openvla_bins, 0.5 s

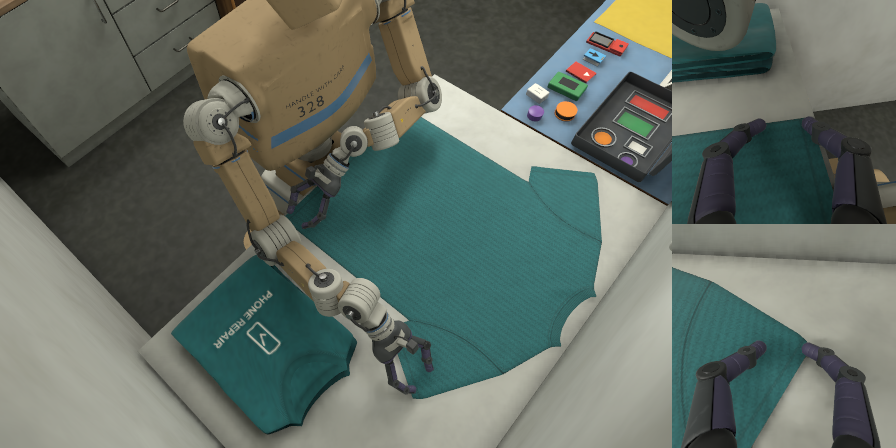R 178 325 1107, 56 74 36, -67 66 -33, 41, tips 0 -29 146, 0 29 147. L -94 -20 1321, -58 77 27, -65 -64 41, 42, tips 0 29 146, 0 -29 147. Base. Camera 1163, -6 -49 -87

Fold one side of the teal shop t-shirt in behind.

132 134 135 128 128 128 84 128 128 128 128 128 128 128 133 136 129 127 126 85 128 128 128 128 128 128 128 128 128
